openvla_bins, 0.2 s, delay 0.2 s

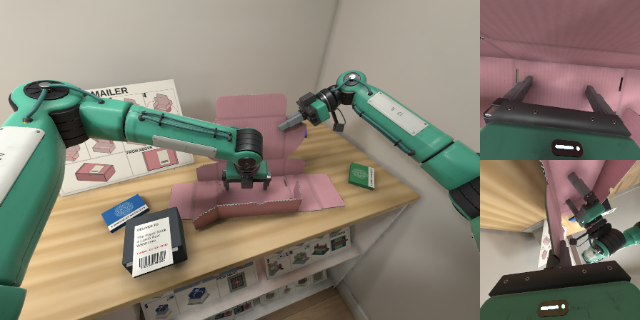R 127 -102 590, -86 47 21, 7 51 -85, 3. L 20 84 630, 1 54 84, 100 -1 -1, 110. Base. Camera 487, 0 -77 -64

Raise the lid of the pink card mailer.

128 129 127 130 128 129 0 128 128 128 128 128 128 255 128 128 128
